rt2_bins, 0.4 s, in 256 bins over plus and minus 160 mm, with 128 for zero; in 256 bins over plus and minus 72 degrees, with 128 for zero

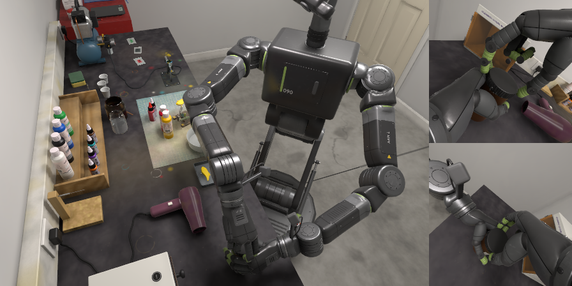R 645 19 113, 1 1 -100, 69 72 2, 60, tips 15 8 125, 24 84 125, 6 82 126, -10 40 66, -22 39 59. L 644 -15 53, -4 -94 -34, -100 5 -4, 21, tips 16 -26 123, 22 -64 124, 4 -60 123, -12 -64 121, -27 -75 109. Camera 998 96 856, -63 -30 -72, -44 90 1

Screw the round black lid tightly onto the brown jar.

0 128 128 128 128 128 128 145 130 152 124 127 121 127 128 116 125 128 128 126 129 128 127 128 128 128 128 128 128 240 128 128 128 128 128 128 128 128 128 128 128 128 128 128 128
